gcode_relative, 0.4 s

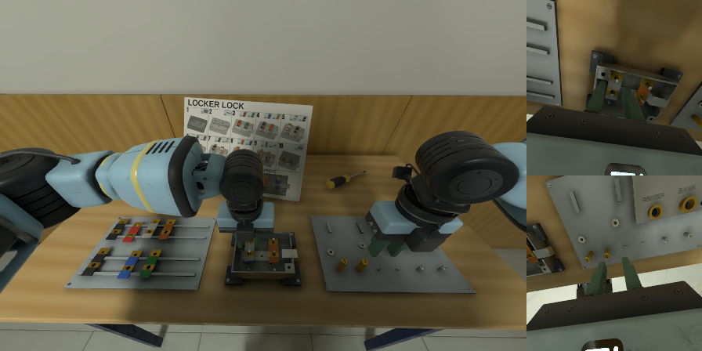R 384 -241 102, 0 0 -100, 1 -100 0, 29. L 432 35 45, 0 1 -100, -1 -100 -1, 30. Base. Head 0 40. Camera 209 0 442, 77 0 -64, 0 -100 0

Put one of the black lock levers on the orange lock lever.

T2 G91 G1 X-2.1 Y41.1 Z21.1 A0.0 B0.0 C0.0 S34.0
